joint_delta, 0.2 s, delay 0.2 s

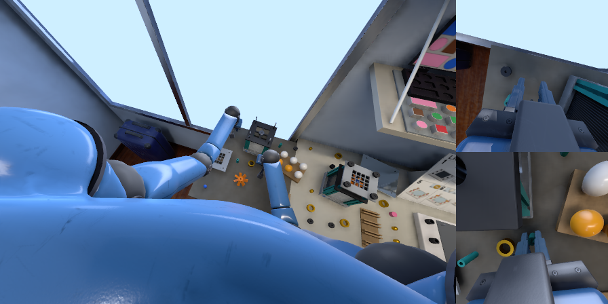R joints -20 1 92 -6 -76 20, 483 -87 30, 29 1 -96, 1 -100 -1, 15. L joints -9 26 64 -3 -73 10, 651 137 70, 30 0 -95, 1 -100 0, 32. Torso joints 766. Base. Camera 91 17 871, 43 12 -89, 28 -96 0

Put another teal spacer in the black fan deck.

R499499531500471498485 L522440613507448475500 B500500500
